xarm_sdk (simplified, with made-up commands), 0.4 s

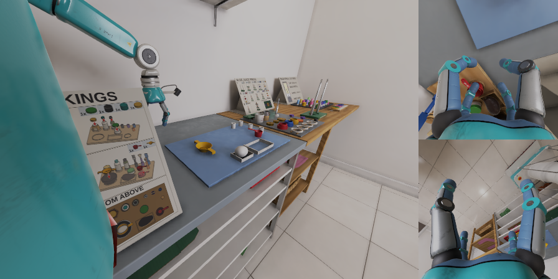R 411 -388 347, 0 0 -100, 1 100 0, 126, tips 0 -73 123, 72 0 123, 0 72 123, -72 0 123. L 314 591 127, 0 0 -100, 41 -91 0, 56, tips 0 34 123, 34 0 123, 0 -35 123, -35 0 123. Base. Head 50 25. Camera 136 70 292, 58 69 -42, 76 -64 0
right.set_servo_cartesian([411.2, -388.2, 347.0, 179.9, -0.2, 179.7])
right.set_gripper_position(850)
right.move_thumb(0.0, -72.6, 123.2)
right.move_index(72.4, 0.0, 123.3)
right.move_middle(0.0, 72.4, 123.3)
right.move_ring(-72.4, 0.0, 123.3)
left.set_servo_cartesian([313.9, 591.0, 127.3, -179.8, -0.3, 23.9])
left.set_gripper_position(376)
left.move_thumb(0.0, 34.2, 122.8)
left.move_index(34.5, 0.0, 123.2)
left.move_middle(0.0, -34.9, 123.0)
left.move_ring(-35.2, 0.0, 123.1)
base.move(0.0, 0.0, 0.0)
head.move(49.9, 25.0)

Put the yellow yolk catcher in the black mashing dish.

right.move_thumb(0.0, -72.5, 123.2)
right.move_middle(0.0, 72.3, 123.3)
right.move_ring(-72.3, 0.0, 123.3)
left.set_servo_cartesian([402.7, 512.3, 95.5, -180.0, -0.4, 6.8])
left.move_thumb(0.0, 34.3, 122.8)
left.move_index(34.6, 0.0, 123.2)
left.move_middle(0.0, -35.3, 122.8)
left.move_ring(-35.5, 0.0, 123.4)
